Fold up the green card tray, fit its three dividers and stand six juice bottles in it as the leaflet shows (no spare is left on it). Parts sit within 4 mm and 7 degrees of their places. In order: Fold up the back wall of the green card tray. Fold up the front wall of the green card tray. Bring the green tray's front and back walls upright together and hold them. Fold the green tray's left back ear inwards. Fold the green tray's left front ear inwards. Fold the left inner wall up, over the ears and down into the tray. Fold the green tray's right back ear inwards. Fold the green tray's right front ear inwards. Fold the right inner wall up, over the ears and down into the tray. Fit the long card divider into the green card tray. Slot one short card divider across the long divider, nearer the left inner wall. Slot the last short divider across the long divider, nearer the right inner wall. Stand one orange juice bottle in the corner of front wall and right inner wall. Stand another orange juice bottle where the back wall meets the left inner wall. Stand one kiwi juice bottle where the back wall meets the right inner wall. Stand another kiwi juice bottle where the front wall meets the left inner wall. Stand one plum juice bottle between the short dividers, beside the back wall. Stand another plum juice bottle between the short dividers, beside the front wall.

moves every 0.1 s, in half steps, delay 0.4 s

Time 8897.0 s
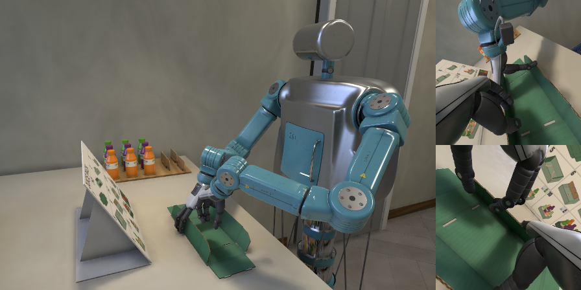C516 R492634483525596513417528452096t515463605i521630607m504630608e522596557 L500621458500600500566500425031t515476625i521430626m504430625e577580406

L495540497
L495530497
Ri501499501m500503501 L496530498
L500532496
Li500496501m500499501
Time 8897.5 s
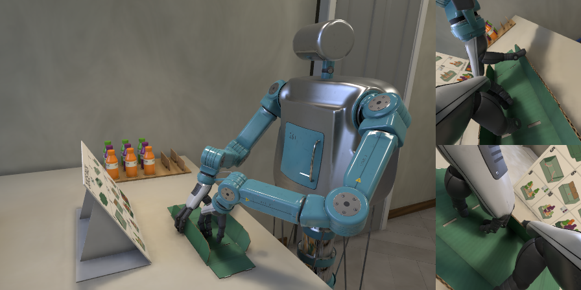C516 R492634483525596513417529452096t515463605i521629607m504630608e522596557 L502634460503600497568495426031t515476625i521430626m504430625e578585410

Li500495501
Lt501499500i500494501
Ri500500501
R499528502504500496500 Li500493502m500498502
R497524501500498500500m499502501 Li500492502
R495518497497494505500
R492512494495492511500 Li500491502m500497502
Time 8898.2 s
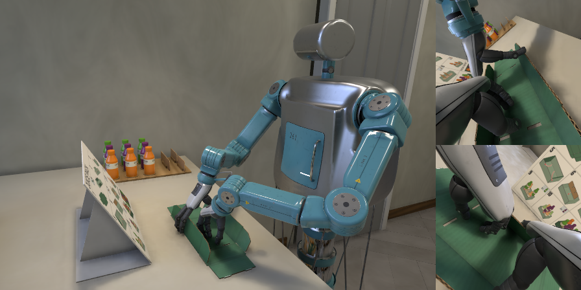C516 R492635483525596513417528452096t515463605i522629607m504631608e522596557 L501636461502600498568497426028t515476624i521434624m504432624e578585411

R487508489494492513500 Li500490503
R489506490498496504500t500499500i500498501m501498500 Li499489503
R489506490503498495500t499496497
R488512492507498490500 Li499487502m499496502
R491514496507500490500m500499499
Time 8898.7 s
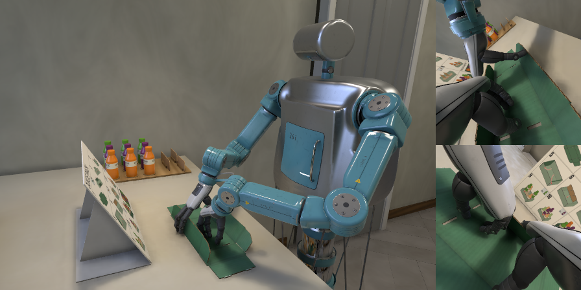C516 R491635483520597512417523449096t516466608i521630607m503633609e522597558 L501636461502600498567498426028t515476624i521434624m504432625e578586411

R496516500 Li500486502m499495502
Ri500501500 Li500485502
hold
Rm500502501 Li500484502
Ri500499500m500503500 Lt500501500m500495502
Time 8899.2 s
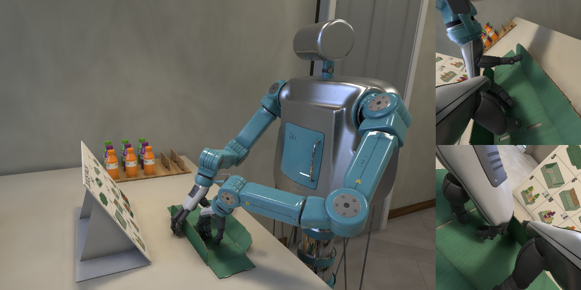C516 R489635480521597513418525448096t515464607i521629608m504629608e521595555 L501636461501600499567498426028t515475624i521434625m504432625e578586411

R499502502 Li500483502
R499482502503500495500m500504500
R496462498501500498500 Li500483502
R497448496i500499501m500500501 Li500482502
R503454499497500505500m500498501 Li500481502m499495502
R509466504493500510500m500498500 Lt499501500
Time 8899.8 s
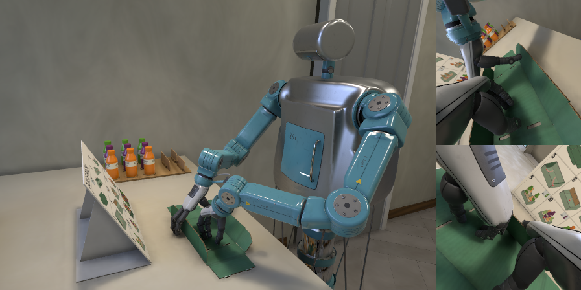C516 R489635481522597514418526448096t515464607i521630607m504631608e521595555 L501636461501600499567499426028t515475624i521433625m504431625e578586411

R520480514488500519500 Li500481502
R529488522485500526500 Li500480502
R537496525481498529500
R536502522481498529500i500501500
R529508517482500527500 Li500479501
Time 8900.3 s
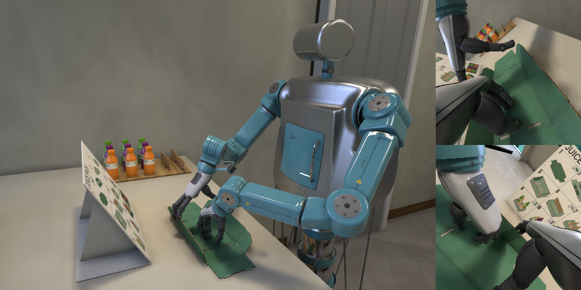C516 R490624481516598510417519448096t515464607i521630607m504630608e519594556 L501636461501600499567499426029t515476624i521433625m504431625e578586411

R521514513484500523500e530510551
R508526506488500519500 Li500478501
R499536502492500512500 Lm499495503
R495532497497500505500 Lt501500500
Li501482502
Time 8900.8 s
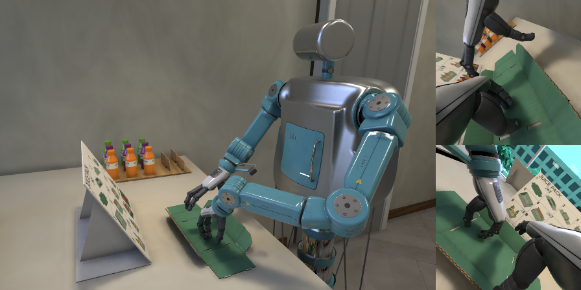C516 R499623486490599494416488447096t515464607i521630607m504630608e528600571 L501636461501600499567499426030t515476624i521432625m504430625e579586411

Lt501499500
Li501485502
Lm499495502
Li500486501
hold
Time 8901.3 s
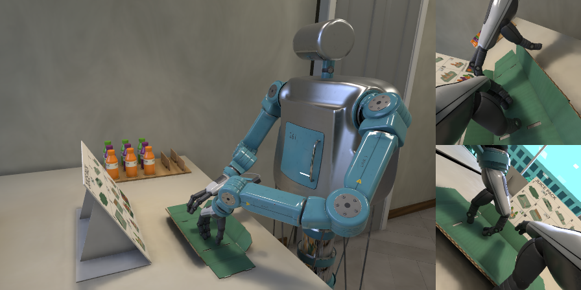C516 R499628486482598489418479447096t515464607i521630607m504630608e532601576 L501635461501600499567499426032t515476624i521428625m504431625e579585411

R494502499 Li500487502
R492502498
Li500488502
Li500488501
R496502500 Li500488501m500496501
hold
R494502499 Li500489501
R479498489 Lm500497501
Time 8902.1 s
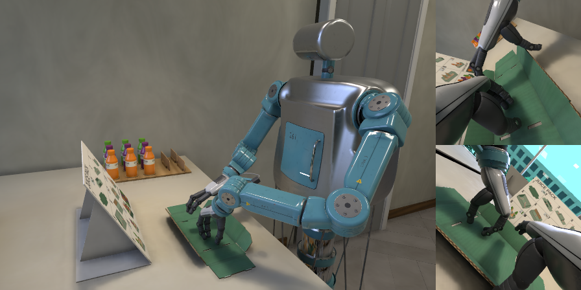C516 R498628486482598489418479447096t515464607i521630607m504630608e532601576 L501635461501600500567499426031t516475624i522429626m504430626e579585411

R461494480 Li499490501
R450492475502500496500 Lm501497501
R446496473504500493500 Li499490500
R445508475510500485500
R450518479513500478500 Li499491500m500498500
R460522491514500476500 Lt499500500i499491501
R473520500513500479500e473480478 Lm500498501
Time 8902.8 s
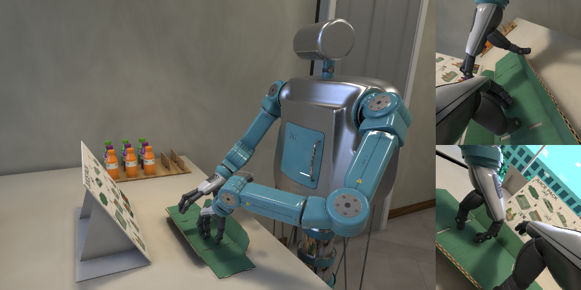C516 R491626482485598490417482447096t515463606i521630607m504630608e528600572 L501635461501600500567499426031t516475624i521429626m504430626e579585411

R495516506511500483500 Lt499501500i499492502
R511516510511500483500 Li499493502
R521518508512498481500
R521522504514498480500t498501501i500499500
R518526500513500482500 Li500493502m500499501
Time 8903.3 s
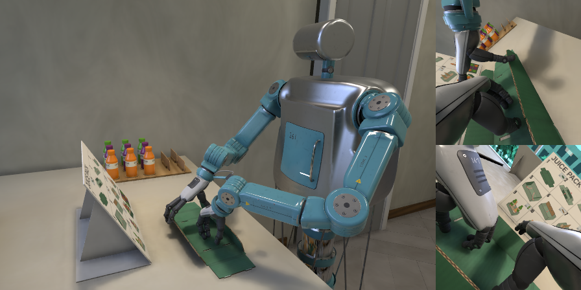C516 R483629480503600502416504446096t516463606i521630607m504630608e520595562 L500636461501600499567499426031t515475624i521429625m504430625e578585411

R513528500509500487500i501494504
R506530501506500492500i501495503
R502536501t502501501i501496503 Li500493502m500499501
R502534501t502501501i501496503
Rt503501501i501497503
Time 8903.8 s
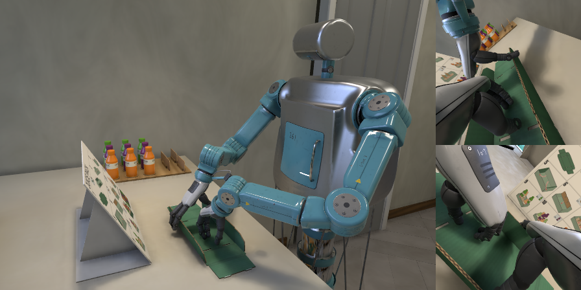C516 R488632481518598511417521447096t514464606i520633605m504630608e519594558 L500636461501600500567499426031t515476624i521430625m504430625e578585411

R505530503500500500500
Rt504501502
Li500493501
R506528505499500506500t505502502
R510524507496500512500t505502502
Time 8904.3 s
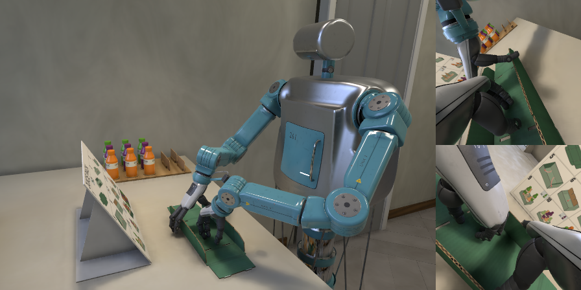C516 R488634481523596514419527448096t513463605i521629607m504630608e518593556 L500635461501600500568499426031t515476624i521430626m504431626e578585411

R514522507495500515500
R514520507492500516500i500499501 Lm500498501
R511520505493502514500t503502503
Rt503503503i500500501
Ri499500500
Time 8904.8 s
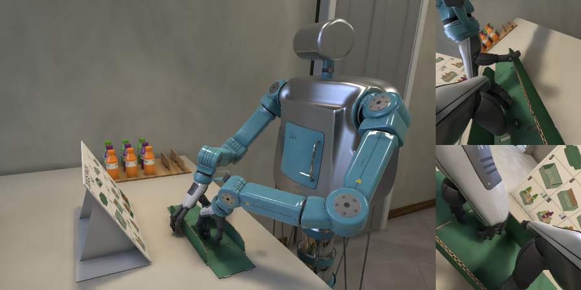C516 R489633481521597513419525447096t515463605i522628608m504630608e518593557 L500635461501600500568499426031t515476624i521430625m504431625e578585411

Li500494502
hold
Rt504503503i500501500 L504528493
R500524500497502510500 L503508490i500494501
R498524499496502512500 L501484489
R500524500495502511500i500499500 L494452486496500498500
R501524503494502513500 L486422484501502503500i500502499m500501499
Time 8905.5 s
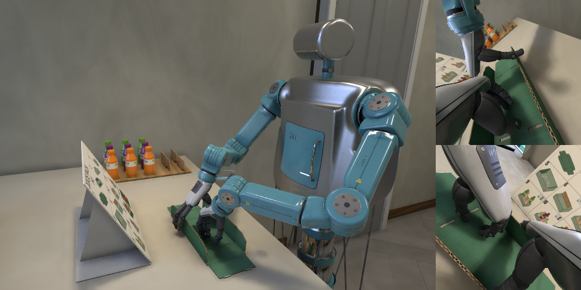C516 R490633482517598511418520447096t515463606i521629608m504630608e520595559 L500635461500600500568499426031t515476624i521430626m504430626e578585411

L476414468507508508500i500505499
R502526501t503504504i500499500 L468422453516514513500i500505499
L469442451522510518500
L474464458525502522500
L479486465527498522500
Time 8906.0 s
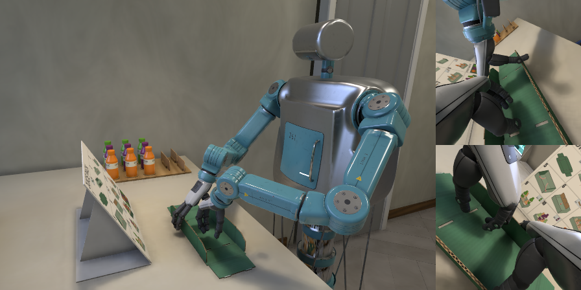C516 R490632482515598510417518446096t516463606i521630607m504630608e520595560 L500626458501600498567498426034t515476624i521425627m504429626e577582408

L483496467528494525500
L485502468528492525500
Ri500500501 L486500470527492522500
Rt503504504 L484502470527494522500
L483502471526494524500
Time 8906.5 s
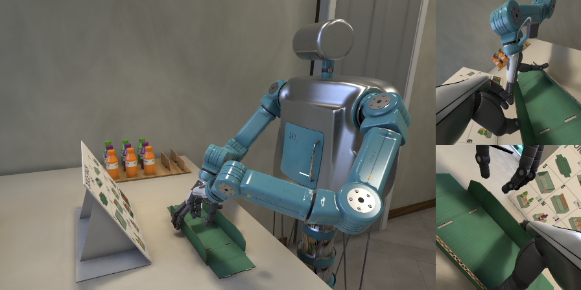C516 R489632482514599510417517446096t515463606i521630607m504630608e520595560 L492612449485597517561523424031t515476624i521430626m504430625e580579403

L483502471528492525500
L485502472527492522500
Ri500498501 L488504476520494519500
L490502484513496513500
Rt503505503 L495502493508498506500
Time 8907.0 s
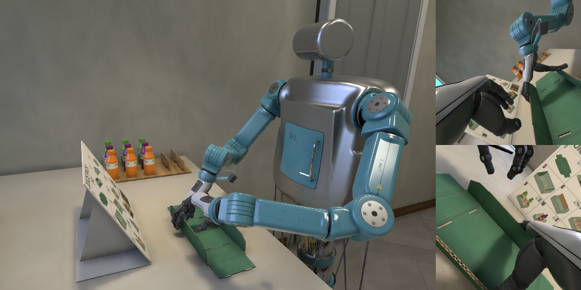C516 R489632482514599510417517446096t515463606i521631607m504630608e520595560 L488611442463585538557553437031t515476624i521430626m504430625e588587406

Ri501499501
hold
L496502498500500500500
hold
Rt503506505 L498502499
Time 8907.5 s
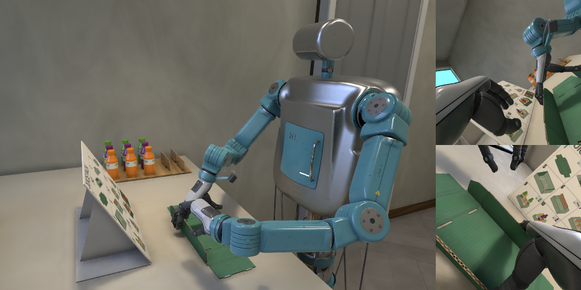C516 R489632482514599510417517446096t515463606i521629607m504630608e520595560 L485611437450571549551570450031t515476624i521430626m504430625e588592412

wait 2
Rt503506505 Lt500503501i499495501m500504498
Ri500499500 Lt500514502i498483502m500517486
Lt500527501i496473500m501526467
Rt503507505i499499500 Lt500531498i495473498m502520461
Rt503507506 Lt500524497i496480496m501509468
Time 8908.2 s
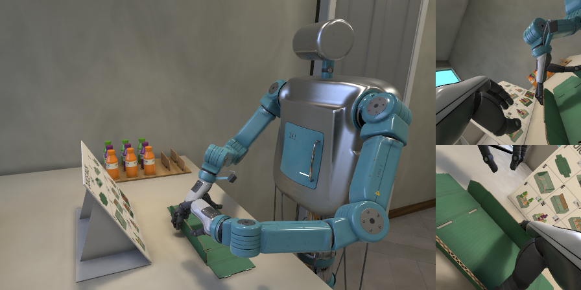C516 R489632482514599509417517447096t515463605i522630607m504630608e520595560 L485611437450571549550571450031t515476624i521430626m504430625e588592412

Lt501513497m501502480
Ri500500501
Lm500500495
L496506498t500497501i500504501m500500498
L494526499500496500500t500491501i500509501e500504504
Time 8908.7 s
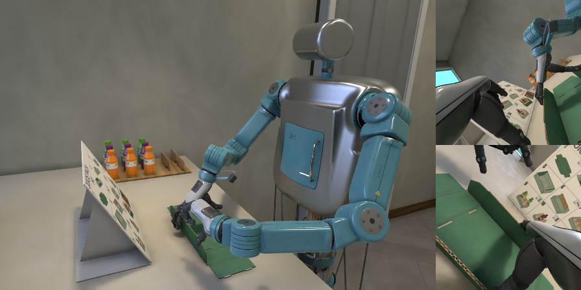C516 R489632482514599510417517446096t515463605i521629607m504630608e520595560 L485611437450571549551571450065t515507624i516398625m506456585e588592412

L493546501500494500500t500489501i500512500e498510513
L493562505t500489500i500507499e494514521
L496562507500496500500t500491498e492514525
Ri501499501 L510548512i500502495
L525528517t500494495i500503494
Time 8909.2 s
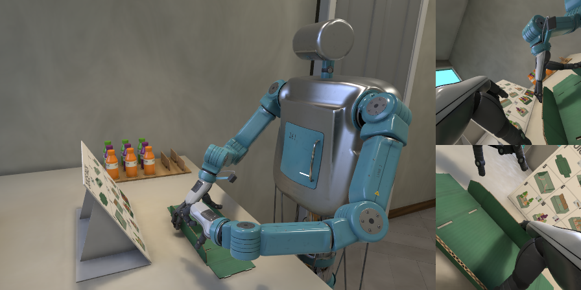C516 R489632482514599510417517446096t515463606i521630607m504630608e520595560 L485613437449571549551571451064t515509624i515403626m506456575e588592412

L537516525t500493500i500506500m500500499
Rt504507505 L541510534t501484500i501514501m500500497
Ri500498501 L533508546t501501499i500500498m501500500
L517506555t501504496m500500501
L493504559t500508495
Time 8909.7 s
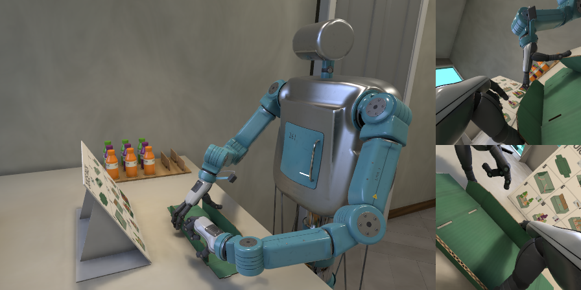C516 R489632482514599510417517447096t515463606i521630607m504630608e520595560 L487625440448571548552571452045t516495622i515413622m506456575e590596417

L473502554t499504496
Rt503508506 L458500539t499502497
L454500524t500499498
Ri500501500 L477500506500502500500t500497499
L509500491500506500500t500497499
